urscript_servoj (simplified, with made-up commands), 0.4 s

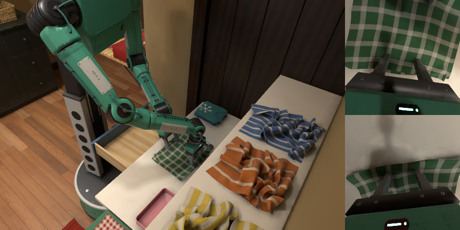R joints 38 4 -69 46 35 -62 60, 598 -49 799, 10 -2 -99, -24 -97 0, 62. L joints 2 0 -40 77 -10 -60 29, 451 -8 799, 36 -8 -93, -25 -97 -1, 62. Torso joints 925. Base. Camera 810 -865 1812, -30 69 -66, 91 42 3
right: servoj([0.6693, 0.0708, -1.2001, 0.8058, 0.6195, -1.0840, 1.0444])
right: rq_move(112)
left: servoj([0.0307, 0.0036, -0.6989, 1.3524, -0.1706, -1.0414, 0.5146])
left: rq_move(110)
set_torso([0.925])
set_base([0.000, 0.000, 0.0000])

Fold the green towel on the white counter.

right: servoj([0.6683, 0.0640, -1.1997, 0.7901, 0.6190, -1.0751, 1.0400])
left: servoj([0.0324, 0.0010, -0.6991, 1.3412, -0.1724, -1.0335, 0.5164])
set_base([0.000, 0.000, 0.0007])
